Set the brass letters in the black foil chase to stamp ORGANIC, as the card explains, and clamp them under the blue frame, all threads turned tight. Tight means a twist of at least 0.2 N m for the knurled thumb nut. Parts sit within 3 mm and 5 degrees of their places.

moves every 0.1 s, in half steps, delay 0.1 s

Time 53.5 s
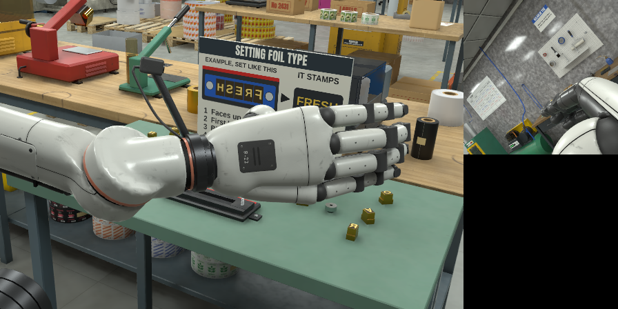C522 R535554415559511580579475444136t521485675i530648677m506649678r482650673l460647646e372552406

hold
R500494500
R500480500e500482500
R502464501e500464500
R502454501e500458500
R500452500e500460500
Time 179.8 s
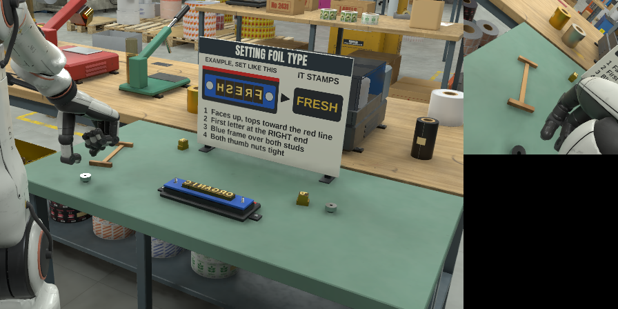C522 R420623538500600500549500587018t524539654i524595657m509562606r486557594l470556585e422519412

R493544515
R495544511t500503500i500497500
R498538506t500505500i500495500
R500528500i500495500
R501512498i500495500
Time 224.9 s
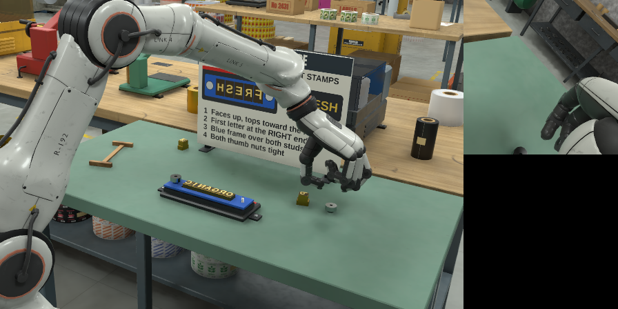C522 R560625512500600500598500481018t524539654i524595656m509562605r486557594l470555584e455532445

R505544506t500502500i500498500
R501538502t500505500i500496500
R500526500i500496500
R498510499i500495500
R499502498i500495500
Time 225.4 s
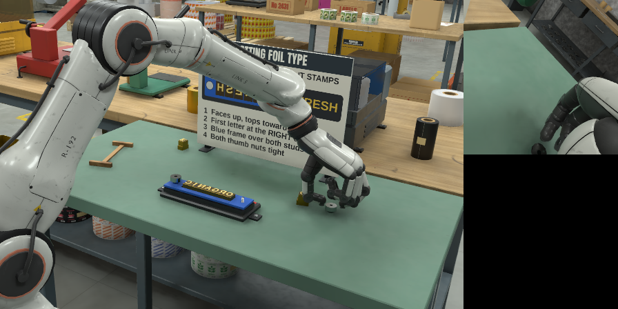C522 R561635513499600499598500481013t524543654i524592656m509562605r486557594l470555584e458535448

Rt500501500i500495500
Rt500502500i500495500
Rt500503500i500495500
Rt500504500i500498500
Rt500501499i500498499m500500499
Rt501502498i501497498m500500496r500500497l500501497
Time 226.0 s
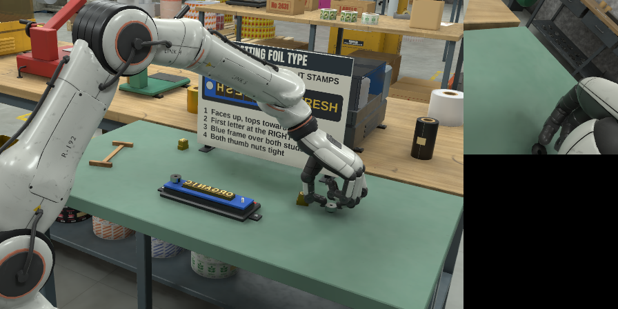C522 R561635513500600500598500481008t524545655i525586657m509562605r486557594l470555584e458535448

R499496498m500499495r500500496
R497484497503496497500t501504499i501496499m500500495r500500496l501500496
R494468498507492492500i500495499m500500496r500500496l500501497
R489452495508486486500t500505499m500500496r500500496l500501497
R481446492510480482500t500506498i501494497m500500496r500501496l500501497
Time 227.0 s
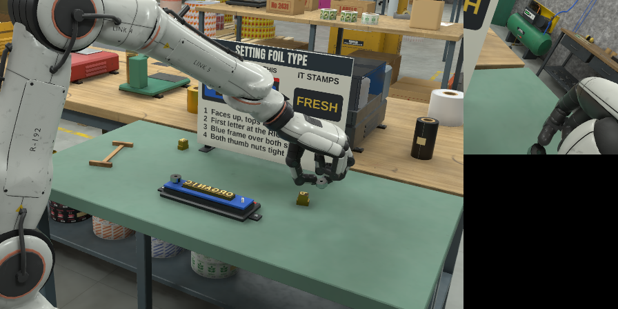C522 R553619512520597514598479504007t525545655i526585657m509563593r486558583l470558575e440523431

R419486486501470490500t500509496m500501498r500502498
R420492488494470498500
R430498489491472503500
R444502491489476507500
R456504495489482509500
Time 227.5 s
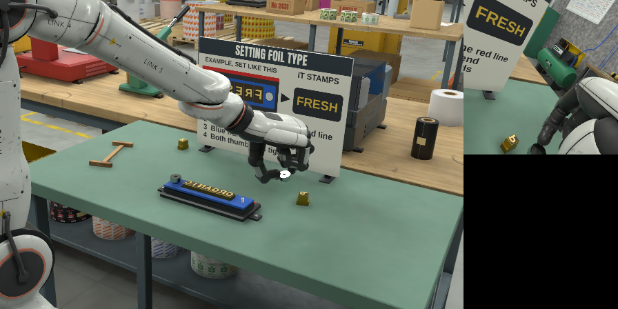C522 R532616509523595519591472531007t525546655i526585657m509564590r486560580l469559573e424519416

R463504497488484511500
R465504498488484513500m500500499r499501499l500501499
R463506497488484513500
R461510499487482515500
R461516499485482514500
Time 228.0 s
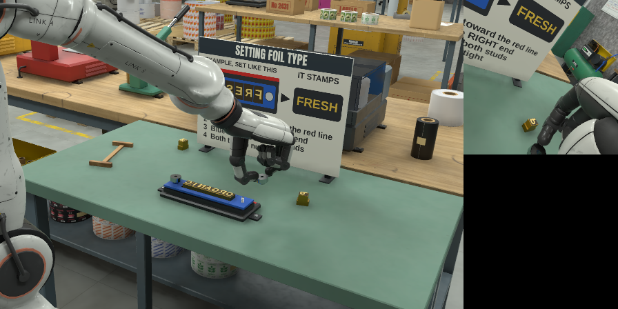C522 R520617507513599511586483548007t525546655i526585658m509564589r485561580l469560572e420519412

R466520500485482514500
R477522501488484513500
R487520500492488512500
R494512500496494507500
hold
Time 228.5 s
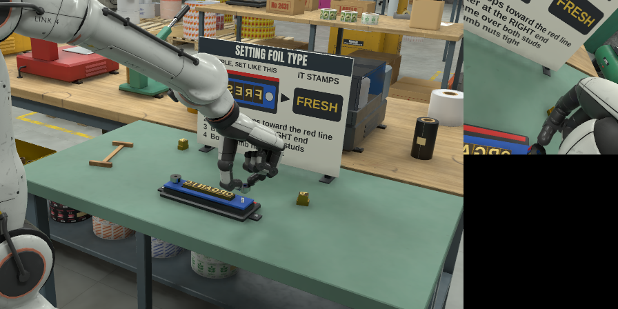C522 R512623506501600500579499561007t525546655i526585658m509564589r485561580l469560572e422519414

R500498500t500508497i501492496
Rt500505498i501494497
Rt500504498i501495497m500500501l501499501
Rm500499502r500499501l501499502
R498500499m500499503r500499502l501499502
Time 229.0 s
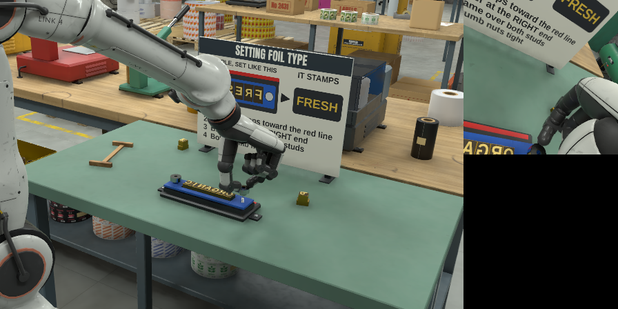C522 R512623507500600500579500562007t525546655i526585657m509564589r485561580l469560572e423519415

R498502501
R498506501
R498508499
R498508499
R498508499
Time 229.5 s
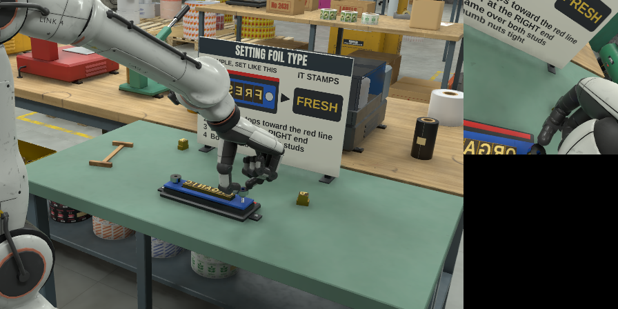C522 R512625507500600500579500562007t525545655i526584657m509563592r485560582l469559574e423519415

R498508499
R499510498t500506498
Rm500500499
Rt500507497i500494498m500501498r500501498l500500499
Ri500494498
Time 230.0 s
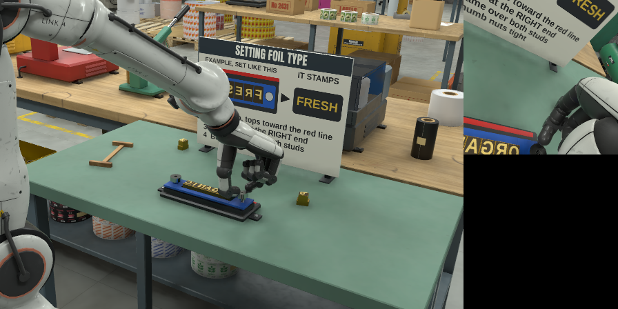C522 R512627507500600500579500562007t525545655i526585657m509563592r485560582l469559574e424519416

Rt500505498i501495498
Ri501495498m500500501r500500501l501500501
R499500498500506500500
R499502498500520500500l501500500
R496502499499534502500t500505498i501494497r500500499
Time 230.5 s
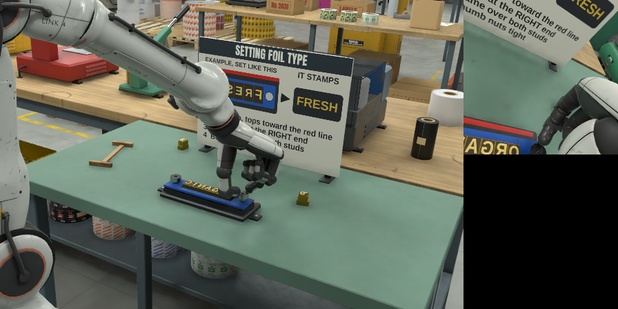C522 R512627507500600500580500560007t525546655i525585657m509564591r486560581l469559574e424519416

R496502499499542502500t500506498i501493497m500500499
R494502498498550499500t501506497i502491496m500500498r500501498l500500499
R494502498498558499500t501507497
R494502498498570499500t501508496i502489495
R494502498498584499500t501509496i502488495
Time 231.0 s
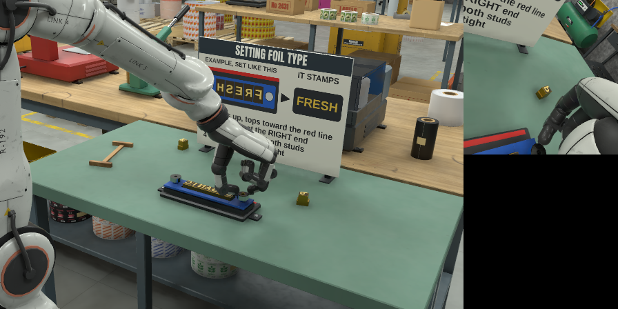C522 R511627506500600500596500528007t524547655i525586657m509564590r486561580l469559573e425520419

R492502500498594501500
R492504500498600501500l501501500
R492504500498604501500
R491504502497606503500
R491504502497606503500
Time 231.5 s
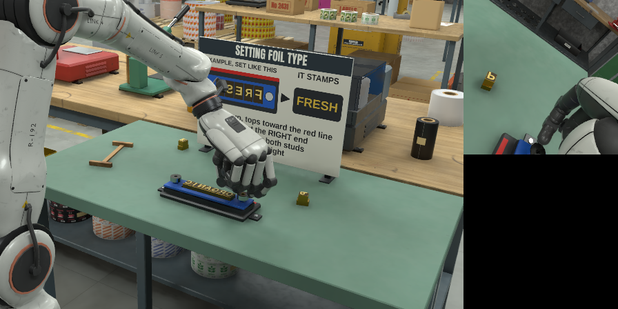C522 R511626506501600501578500438006t525547655i526586658m509564589r486561580l469560572e435524438

R491506502499608504500
R491506502499608504500
R491506503501608504500
R493506504501608504500
R494504505501610504500
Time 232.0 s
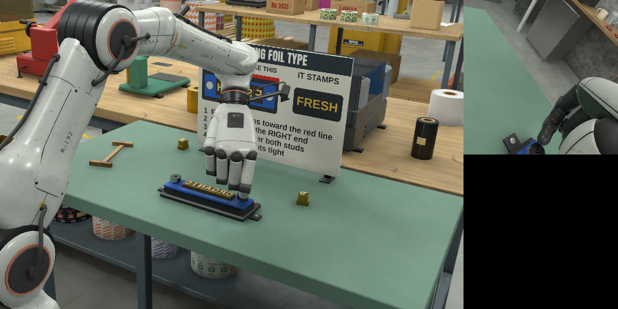C522 R510626507502600500488500401007t526547655i526585658m509564589r486561580l469560572e452537458

R494504505501606504500
R497504503501598502500
R497504503503594503500
R497502503504586501500
R497502503504570501500t499506498i500494497
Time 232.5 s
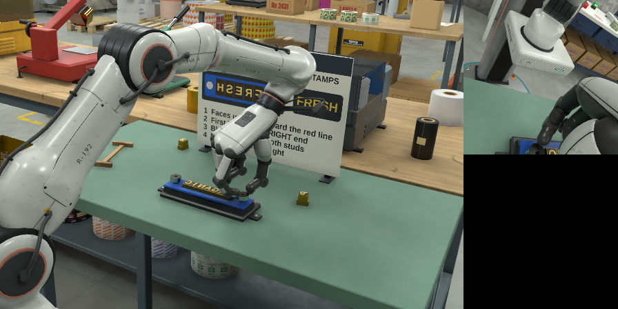C522 R510627508501600499411500453007t526545655i526584657m509564589r486561580l469560572e465544457

R498502501503538503500t500501500i500499500
Rt500499500i500501500
R498500501504498501500i500503500
R498500499502484499500t500498500
R497498497501456498500t500497500i500504500
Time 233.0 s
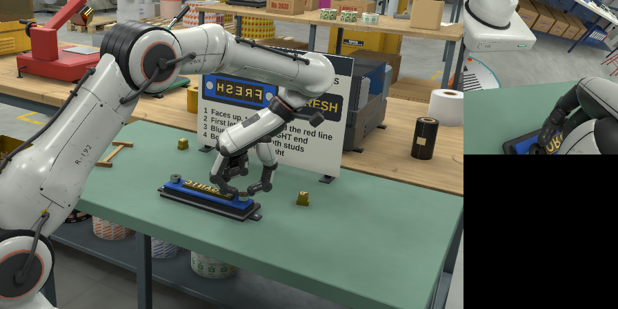C522 R510627508499600499401499484009t526544655i526585657m509564589r486561580l469560572e467543453

R495498496500430500500t499496500i499506500m500499505r500499502l500499502
R494500498500416500500t499499500m500498510r500500505l501497507
R497500497498408499500m500497511r500498506l500498504
R497500497499400498500m499500509r500495506l501498507
R497498497499394498500m499501506r500496506l501499506
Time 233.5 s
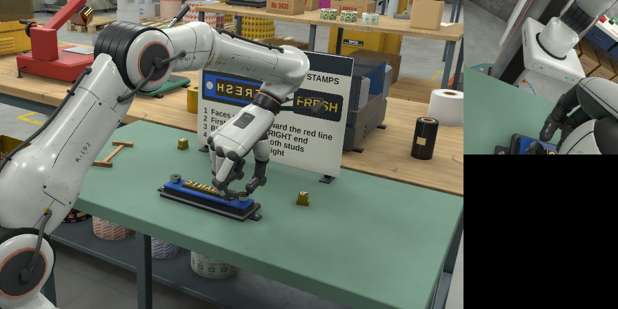C522 R510627508500600501431501428014t525541655i525592657m509561599r486560585l469557578e462544459

R497498495497392497500r500499507
R499496496497392497500m500500502
R499496496499392498500l500499502
R501496496499392498500r500500501
R501496496499392498500
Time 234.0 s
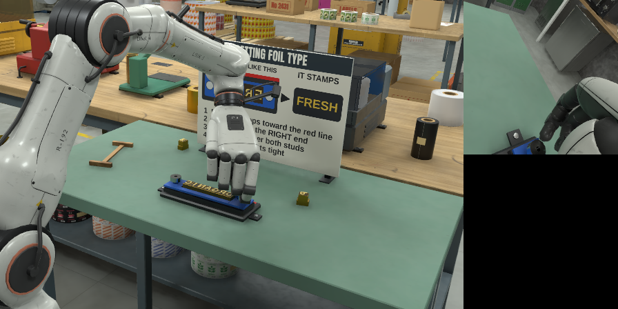C522 R510627507499600501516501401014t525542655i525592657m509562605r486557593l470556584e446533453

R501494496501394498500
R502494499503396497500
R502494499503398497500
R501494498502402499500
R502494499502408499500
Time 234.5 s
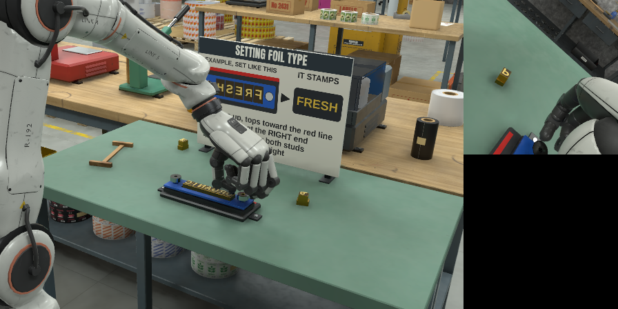C522 R511627506499600499595501469014t525542655i525592657m509562605r486557594l469555585e432522431

R502496499505422497500
R502496499505436497500t500503500i500496500
R502498499505462497500t499505500i500494500
R502500499504488499500
R501502498t500503500i501494499
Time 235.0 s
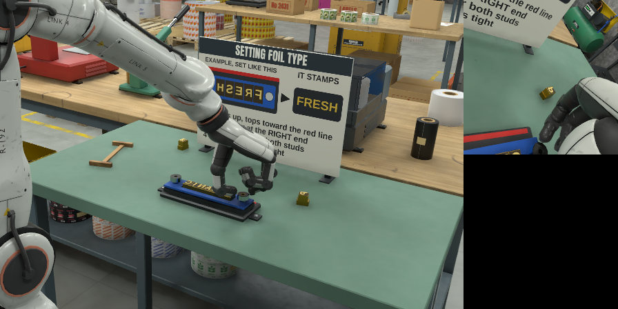C522 R511627507500600499594500534010t525544655i525589657m509562605r486557594l469555585e425519418

Ri500499499m500500501
Rt500502500
Rt500500498i500496498m500500499r500500499l501501499
Rt500503497i501492497m500500496r500500496l501501496
Rt501506497i502490496m500500495
R498500499500514500500t501505498i501493497m500500495r500500496l501501496
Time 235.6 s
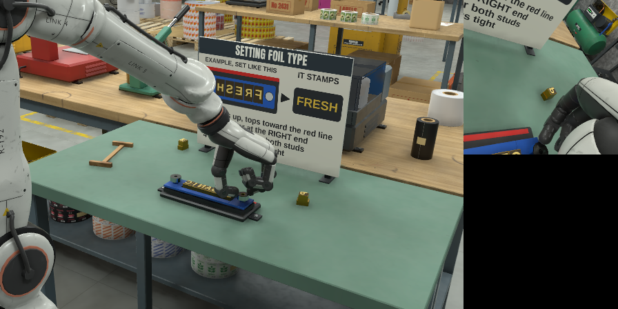C522 R511628507500600500594500535006t524547654i525586656m509562604r486557592l470556583e425519417

R496500499500542500500t501507498i501491497m500500495r500500496l501501496
R494500498498566499500m500500496r500500496
R494502498498584499500t501508497i502490496m500500496r500501496l500501497
R494504498498596501500m500500496r500501496l500501497
R492504498498602501500m500500496r499501496l500501497
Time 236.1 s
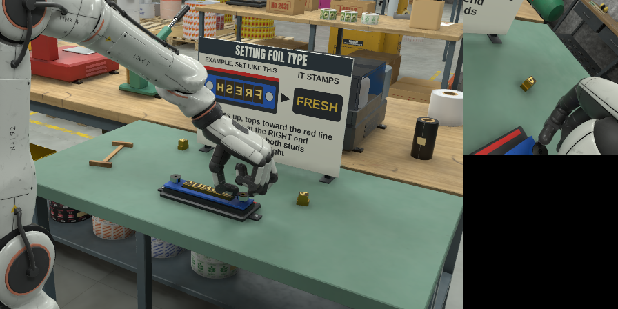C522 R511627507500600501600500491006t524547654i525586657m509562596r486557586l470557577e429520425

R492504500498602501500m500500496r499501496l500501497
R492504500497604503500m500501497l500501497
R492504500497608503500
R491506502497608503500m500502498r500502499
R491506502499606504500
